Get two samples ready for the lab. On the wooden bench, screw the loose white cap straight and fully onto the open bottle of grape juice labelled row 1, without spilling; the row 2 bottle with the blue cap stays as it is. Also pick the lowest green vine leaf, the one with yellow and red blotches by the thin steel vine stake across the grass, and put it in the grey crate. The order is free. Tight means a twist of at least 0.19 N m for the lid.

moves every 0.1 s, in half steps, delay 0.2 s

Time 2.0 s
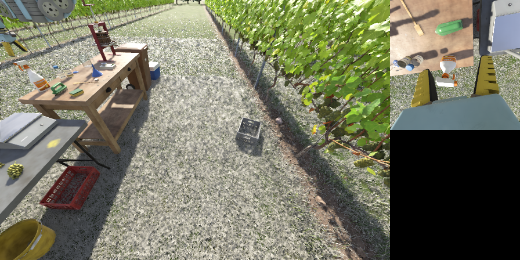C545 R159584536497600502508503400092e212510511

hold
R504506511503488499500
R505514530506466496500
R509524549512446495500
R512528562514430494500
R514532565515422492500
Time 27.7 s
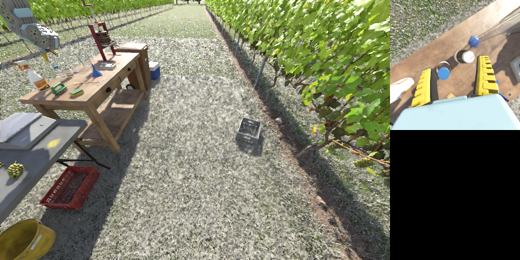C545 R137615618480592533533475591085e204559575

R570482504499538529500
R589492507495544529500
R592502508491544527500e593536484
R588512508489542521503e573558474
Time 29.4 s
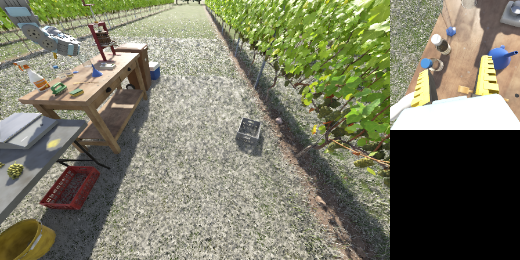C545 R169611614468583546582500557092e243570568

B487501536
B484501541
B482502546
B479504551
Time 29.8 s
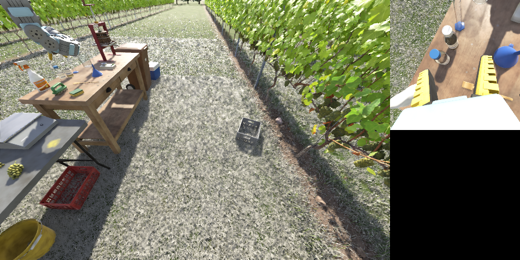C545 R164611604464583543577500564092e242570565

B477504556
B474505560
B472508564
B470510567
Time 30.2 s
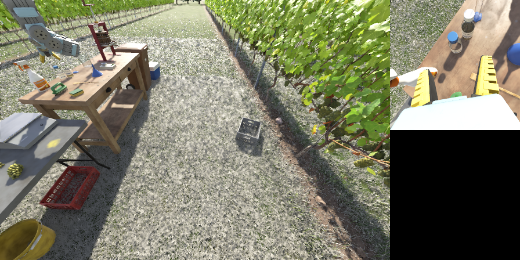C545 R160612585458583537566499575092e242570558

B468512570
B467515573
B466518576
B465521579
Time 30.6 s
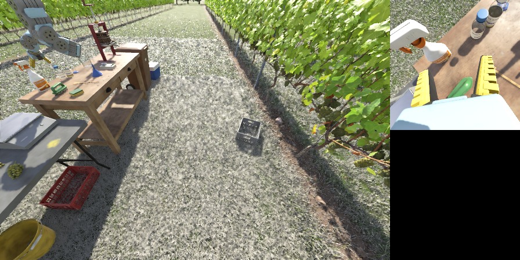C545 R160611557451583528549499587092e246570547

B464524580
B465527581
B466530583
B468533583
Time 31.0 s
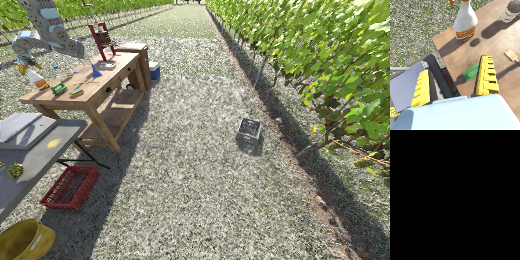C545 R169611520446583515526499597092e256570532

B470535583
B472536583
B475537582
B479538581
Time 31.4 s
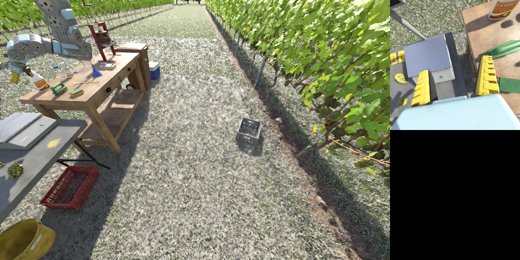C545 R191611480444583501500499600092e271570514

B482538580
B484537578
B487536576
B490535574
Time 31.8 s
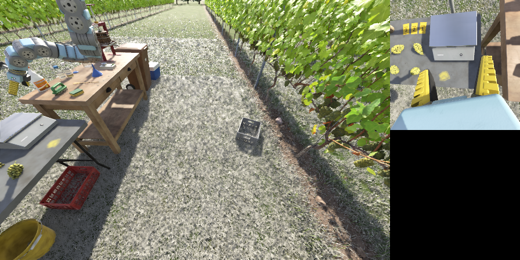C545 R221611442446583487475499597092e290570496

B493533571
B496531567
B497528563
B498526559
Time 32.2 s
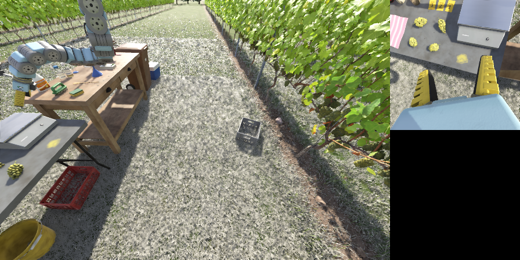C545 R255612412450583474454499589092e310570480

B500523555
B501521551
B502518546
B502515541
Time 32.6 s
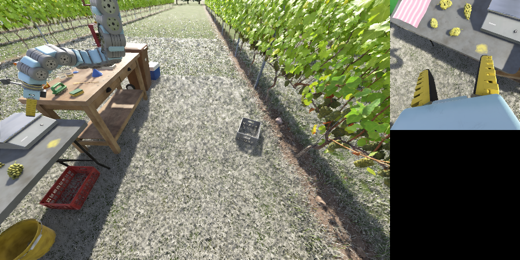C545 R286612391456583466438499578092e327570467

B502513535
R499500502 B502511530
B502508525
B502506519
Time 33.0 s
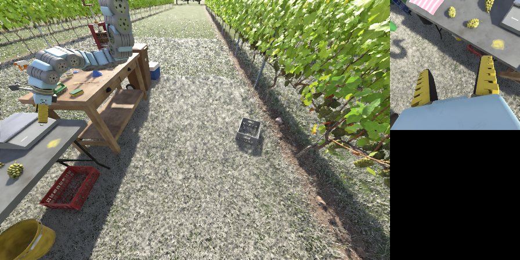C545 R308612378461583460428499570092e339570459

B501504513
B500502507
B500501503
B501502504
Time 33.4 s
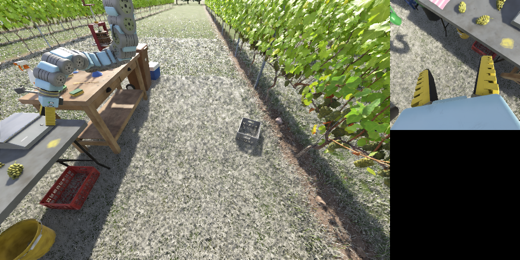C545 R318611373463583458424500565092e345570456

B501503509
B501505516
B502507522
B503509527
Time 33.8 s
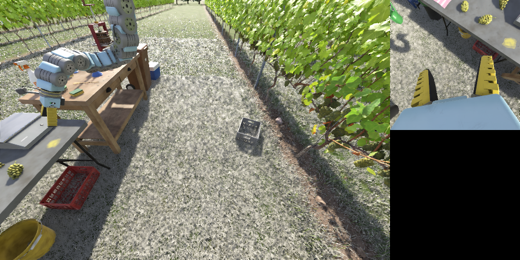C545 R322611371464583457423500564092e347570455

B504511532
B505513538
B506515543
B507517548
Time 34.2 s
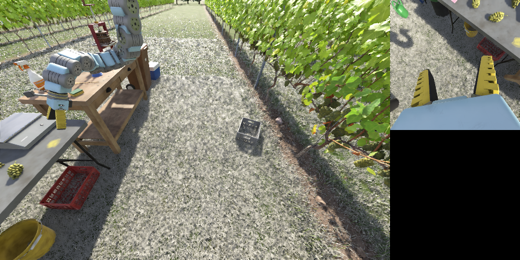C545 R337611366468583454418500557092e355570451

B509519552
B511521557
B513523561
B516525564
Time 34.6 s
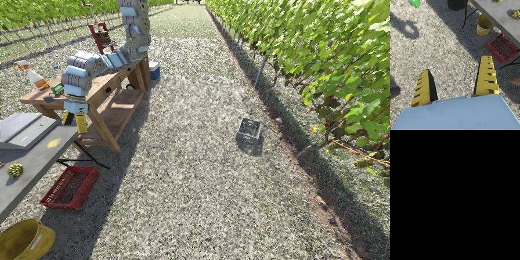C545 R366612357475583450410500545092e371570444

B519526568
B522527571
B524527574
B527527577
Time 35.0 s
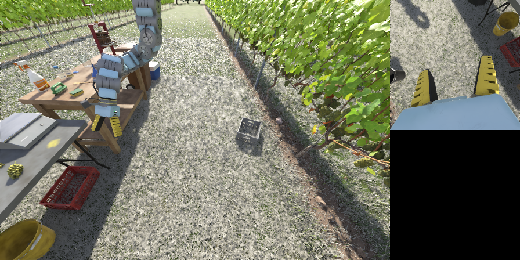C545 R408612351485583446403500526092e396570437

B530527579
B533526580
B536525582
B538523582
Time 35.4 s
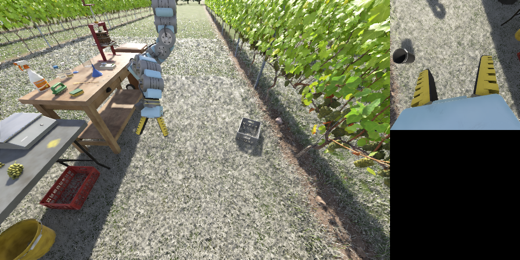C545 R461611350498583444400499502092e429570431

B540521583
B541518583
B541515583
B542512583
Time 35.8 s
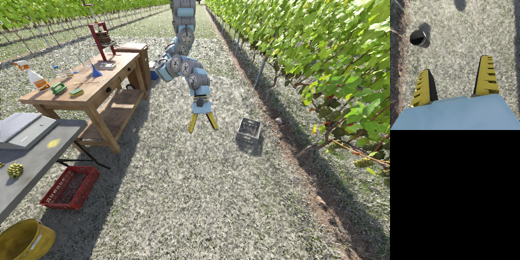C545 R519611360512583445403499477092e467570430

B542509582
B541507580
B539504577
B537501575
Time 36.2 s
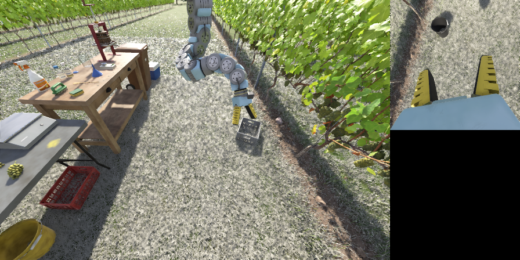C545 R573611379526583450412499453092e505570433

B535499573
B533497571
B530495567
B527494564
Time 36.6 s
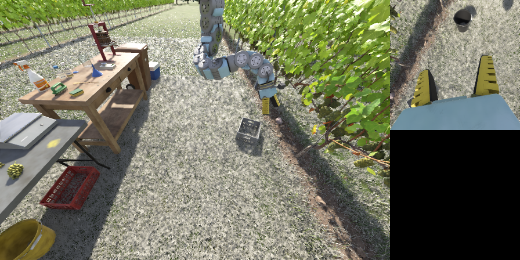C545 R615611404537583458425499433092e536570440

B525494560
B522493555
B519493551
B516494546
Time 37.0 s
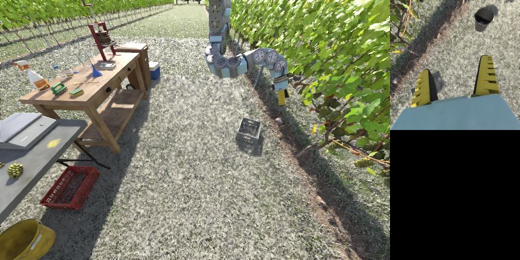C545 R645611429545583466440499420092e560570449

B513494541
B511494533
B510495516
B508496502
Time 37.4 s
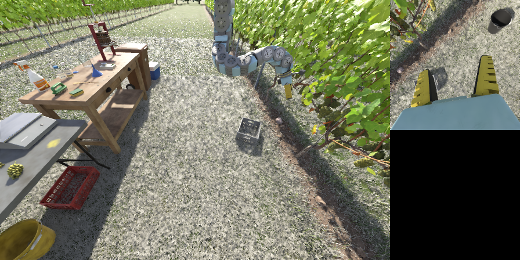C545 R662611449549583473453499412092e575570456

B506496499
B504497499
hold
hold
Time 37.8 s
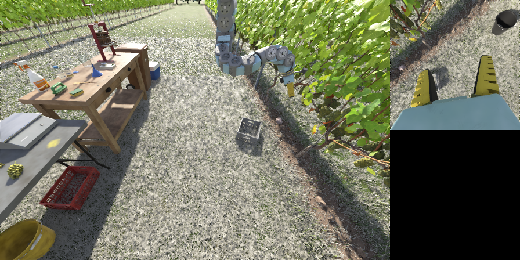C545 R667612453550583475455499411092e580570458

hold
hold
hold
R500504500
R500512500e500512500
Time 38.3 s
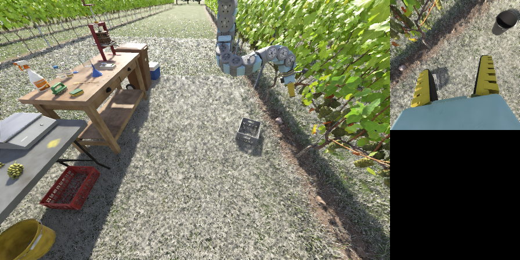C545 R668611452550583475455500411092e581570458

R500520500e500522500
R500526500e500528500
R500532500e500532500
R500540500e500538500
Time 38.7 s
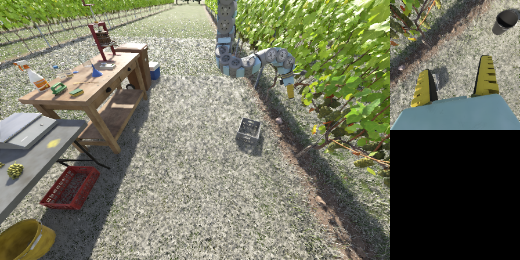C545 R668615452550583475455500411092e581573458

R500546500e498542501
R500548500e498544501
R500546500e498544501
R500540500e500542500
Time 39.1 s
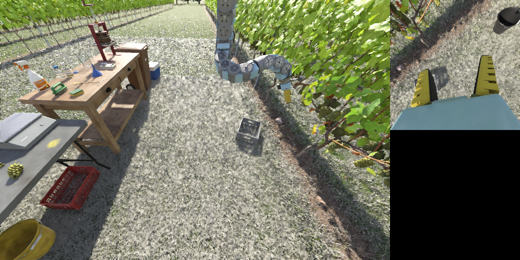C545 R668624452550583475455500411092e581581458

R500540500e500540500
R500538500e500538500
R500538500e500538500
R499538498e500538500
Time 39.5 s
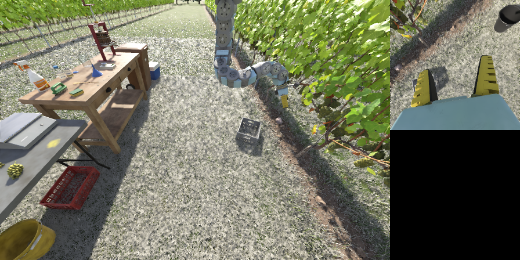C545 R668634453550583475455500411092e581591458

R499536498e500538500
R500536500e500536500
R500536500e500536500
R500536500e500536500
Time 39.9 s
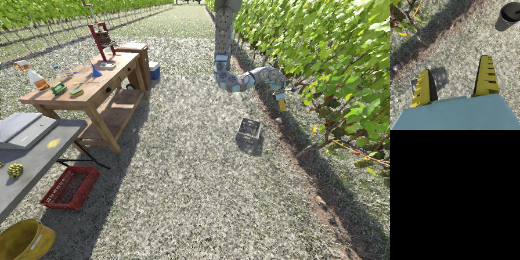C545 R668642452550583475455500411092e580599458

R500538500e500538500
R500538500e500538500
R500538500e500538500
R500536500e500538500
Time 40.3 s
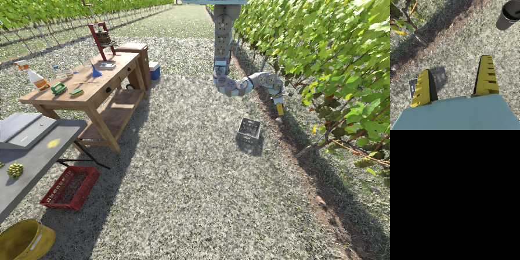C545 R668651452550583475455500411092e580608458

R500536500e500538500
R500538500e500538500
R500538500e500538500
R500536500e500536500
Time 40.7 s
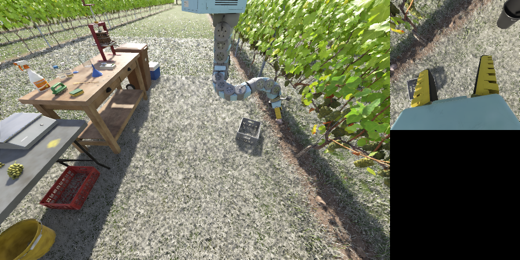C545 R668659452550583475455500411092e580616458

R500534500e500534500
R500536500e500534500
R500536500e500534500
R500534500e500534500
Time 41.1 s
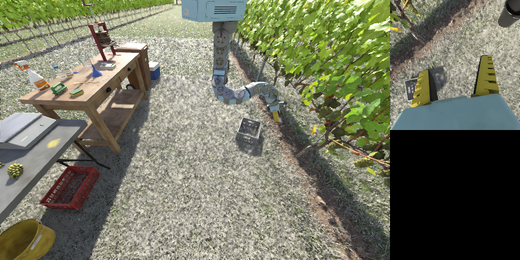C545 R668667452550583475455500411092e580624458

R500532500e500534500
R500532500e502534499
R500536500e500536500
R500536500e500536500
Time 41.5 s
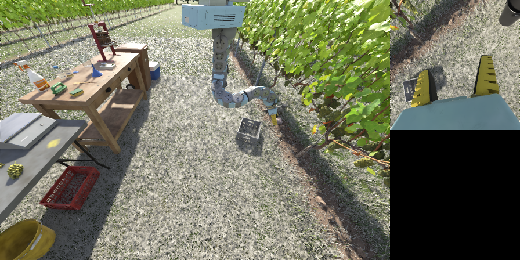C545 R668675452550583475455500411092e580632458

R500536500e500536500
R500536500e500536500
R500536500e500536500
R500534500e500536500
